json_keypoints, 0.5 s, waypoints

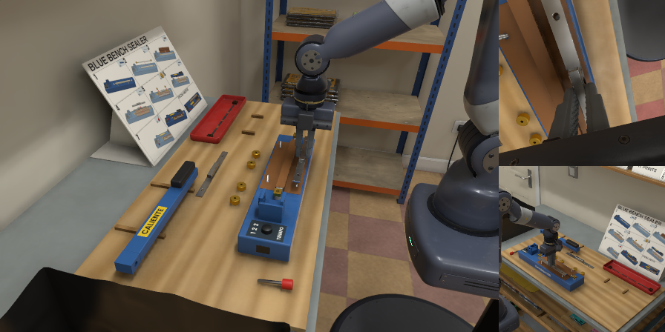R 437 -2 966, 0 0 -100, -100 -1 0, 11. Base. Camera 381 759 1408, 20 -82 -54, -97 -25 2
{"arm": {"points": [437.7, -2.3, 1086.3, 452.9, -1.8, 966.2, 421.7, -2.0, 966.3]}, "base": [0.0, 0.0, 0.000]}

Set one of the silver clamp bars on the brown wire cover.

{"arm": {"points": [439.1, -1.8, 1086.2, 448.8, -1.4, 966.1, 428.7, -1.5, 966.2]}, "base": [0.0, 0.1, 0.000]}
